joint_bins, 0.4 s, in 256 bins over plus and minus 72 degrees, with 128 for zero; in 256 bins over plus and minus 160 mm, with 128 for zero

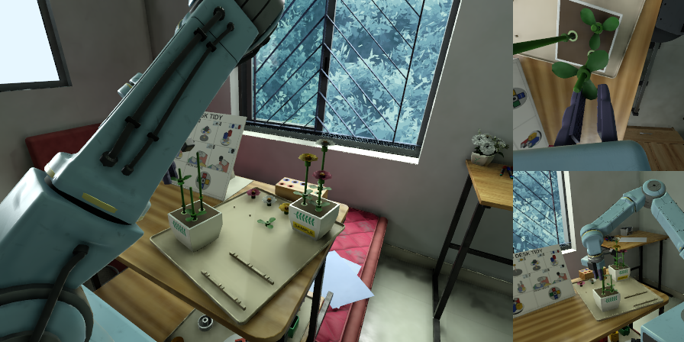R joints 15 47 73 117 -81 83 -41, 423 215 963, 4 -17 -98, -97 -26 1, 17. Torso joints 514. Camera 42 -266 1232, 79 47 -40, 52 -86 0

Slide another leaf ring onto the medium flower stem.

123 136 119 132 120 119 140 53 128
